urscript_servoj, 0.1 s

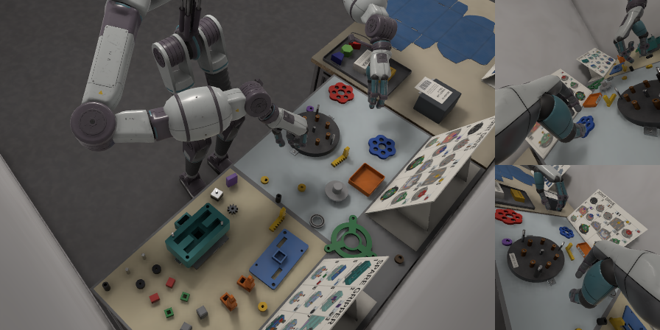R joints 66 53 -75 124 46 -57 33, 554 -73 963, 2 3 -100, 75 66 3, 16, tips 22 33 153, 23 83 155, 9 54 92. L joints 14 58 -17 114 80 -30 -26, 610 268 970, 35 -32 -88, -66 58 -48, 30, tips 21 -33 153, 30 -83 155, 6 -83 155. Torso joints 553. Base. Camera 1150 -829 2249, -40 38 -83, 66 75 3
servoj([1.1451, 0.9164, -1.3041, 2.1644, 0.7986, -0.9867, 0.5804]) # right
rq_move(221) # right
set_thumb([0.022, 0.033, 0.153]) # right
set_index([0.023, 0.083, 0.155]) # right
set_middle([0.009, 0.054, 0.092]) # right
servoj([0.2495, 1.0118, -0.2910, 1.9927, 1.3876, -0.5268, -0.4470]) # left
rq_move(191) # left
set_thumb([0.021, -0.033, 0.153]) # left
set_index([0.030, -0.083, 0.155]) # left
set_middle([0.006, -0.083, 0.155]) # left
set_torso([0.553])
set_base([0.000, 0.000, 0.0000])

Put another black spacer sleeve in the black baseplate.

servoj([1.1490, 0.9730, -1.2853, 2.1040, 0.8397, -0.9365, 0.5501]) # right
rq_move(223) # right
set_thumb([0.021, 0.032, 0.153]) # right
set_index([0.023, 0.082, 0.155]) # right
servoj([0.2490, 1.0112, -0.2923, 1.9917, 1.3859, -0.5275, -0.4463]) # left
set_thumb([0.021, -0.032, 0.153]) # left
set_index([0.030, -0.084, 0.155]) # left
set_base([0.000, 0.000, 0.0001])
